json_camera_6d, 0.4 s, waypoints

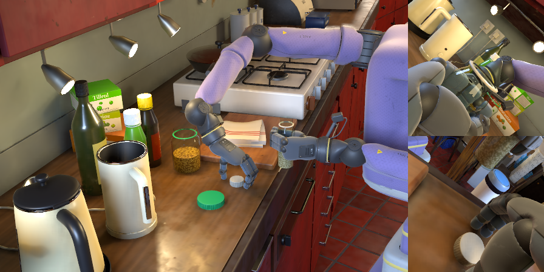R 85 112 1289, 5 91 42, 82 20 -54, 60, tips 17 2 105, 26 78 107, 7 78 107. L 179 -6 1254, -58 -33 75, 82 -28 51, 0, tips 17 -28 102, 26 -35 102, 7 -35 102. Camera 666, -5 -91 -42
{"right": {"position": [0.085, 0.112, 1.289], "rotation": [0.574, -0.368, 0.732, 0.818, 0.204, -0.538], "gripper": 0.060, "thumb": [0.017, 0.002, 0.105], "index": [0.026, 0.078, 0.107], "middle": [0.007, 0.078, 0.107]}, "left": {"position": [0.179, -0.006, 1.254], "rotation": [-0.046, -0.902, -0.429, 0.816, -0.282, 0.505], "gripper": 0.000, "thumb": [0.017, -0.028, 0.102], "index": [0.026, -0.035, 0.102], "middle": [0.007, -0.035, 0.102]}}

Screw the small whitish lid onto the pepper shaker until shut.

{"right": {"position": [0.086, 0.114, 1.290], "rotation": [0.573, -0.375, 0.729, 0.818, 0.201, -0.540], "gripper": 0.060, "thumb": [0.017, 0.002, 0.105], "index": [0.026, 0.079, 0.106], "middle": [0.007, 0.078, 0.106]}, "left": {"position": [0.179, -0.006, 1.254], "rotation": [-0.054, -0.904, -0.424, 0.816, -0.285, 0.503], "gripper": 0.000, "thumb": [0.019, -0.049, 0.094], "index": [0.026, -0.018, 0.089], "middle": [0.007, -0.028, 0.098]}}
